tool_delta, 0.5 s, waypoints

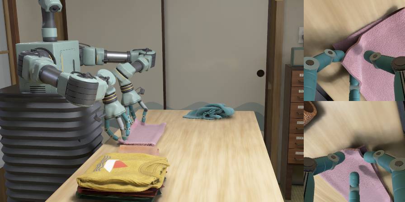R -133 434 1434, 27 96 3, -34 6 94, 37, tips 0 -26 146, 23 13 147, -23 13 146. L -80 434 1670, 26 96 4, 95 -25 -18, 36, tips 0 26 147, 23 -13 147, -23 -13 146. Base. Camera 1290, -1 20 98, 100 3 0

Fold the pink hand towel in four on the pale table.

R503503498498503501500t500500500i500500500m500500500 L501497498503500500501t500500500i500500500m499499501 B500500500
